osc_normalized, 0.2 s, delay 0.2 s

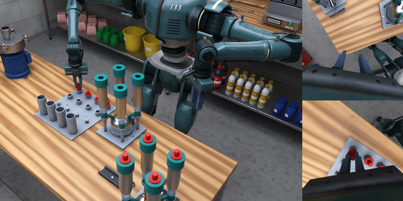R 315 -382 57, 0 0 -100, -69 72 0, 14. L 357 322 306, 0 0 -100, -62 -79 0, 38. Base. Camera 1140 658 949, -65 -45 -61, -59 81 4

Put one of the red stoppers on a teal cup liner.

[0.044, 0.130, 0.254, 0.000, 0.000, 0.000, 1.00, 0.000, 0.000, 0.000, 0.000, 0.000, 0.000, 0.31, 0.000, 0.000, 0.000]
